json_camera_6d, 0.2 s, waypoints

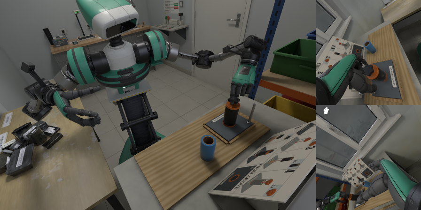R -194 -11 470, 98 -13 16, 20 75 -63, 96, tips 15 -12 123, 21 106 124, 4 106 125, -13 107 122, -28 104 102. L 340 -40 668, 12 79 60, 58 -55 60, 48, tips 15 -6 125, 12 -94 125, 6 -43 74, -10 -40 66, -21 -39 60. Camera 591, -13 -79 -60
{"right": {"position": [-0.194, -0.011, 0.470], "rotation": [0.036, -0.647, -0.762, 0.200, 0.752, -0.629], "gripper": 0.096, "thumb": [0.015, -0.012, 0.123], "index": [0.021, 0.106, 0.124], "middle": [0.004, 0.106, 0.125], "ring": [-0.013, 0.107, 0.122], "little": [-0.028, 0.104, 0.102]}, "left": {"position": [0.340, -0.040, 0.668], "rotation": [-0.807, -0.278, 0.521, 0.579, -0.550, 0.603], "gripper": 0.048, "thumb": [0.015, -0.006, 0.125], "index": [0.012, -0.094, 0.125], "middle": [0.006, -0.043, 0.074], "ring": [-0.010, -0.040, 0.066], "little": [-0.021, -0.039, 0.060]}}

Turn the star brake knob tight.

{"right": {"position": [-0.195, -0.013, 0.470], "rotation": [0.036, -0.648, -0.761, 0.199, 0.750, -0.630], "gripper": 0.096, "thumb": [0.015, -0.012, 0.123], "index": [0.021, 0.106, 0.124], "middle": [0.004, 0.106, 0.125], "ring": [-0.013, 0.107, 0.122], "little": [-0.028, 0.104, 0.102]}, "left": {"position": [0.329, -0.030, 0.659], "rotation": [-0.800, -0.276, 0.532, 0.585, -0.552, 0.594], "gripper": 0.047, "thumb": [0.015, -0.006, 0.124], "index": [0.015, -0.093, 0.125], "middle": [0.006, -0.044, 0.074], "ring": [-0.010, -0.040, 0.065], "little": [-0.021, -0.039, 0.060]}}
